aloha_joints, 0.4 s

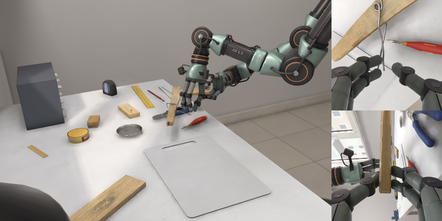R joints 23 -9 41 90 -73 64, 544 81 843, 21 98 1, -1 1 -100, 9, tips 0 -14 145, 12 12 146, -12 12 146. L joints 20 -8 90 -28 -104 64, 534 269 849, 8 33 -94, -33 -88 -34, 14, tips 0 16 145, 12 -15 147, -12 -15 147. Torso joints 733. Camera 149 1296 1302, 39 -83 -39, -91 -41 -6
[0.346, -0.133, 1.566, -0.484, -1.811, 1.118, 0.11, 0.000, 0.016, 0.145, 0.012, -0.015, 0.147, -0.012, -0.015, 0.147, 0.405, -0.156, 0.718, 1.572, -1.267, 1.116, 0.07, 0.000, -0.014, 0.145, 0.012, 0.012, 0.146, -0.012, 0.012, 0.146, 0.733]

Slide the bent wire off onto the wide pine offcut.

[0.422, -0.175, 1.427, -0.589, -1.740, 1.186, 0.11, 0.000, 0.016, 0.145, 0.012, -0.015, 0.146, -0.012, -0.015, 0.146, 0.404, -0.156, 0.718, 1.576, -1.269, 1.112, 0.00, 0.000, 0.011, 0.131, 0.012, -0.006, 0.138, -0.012, -0.006, 0.139, 0.733]
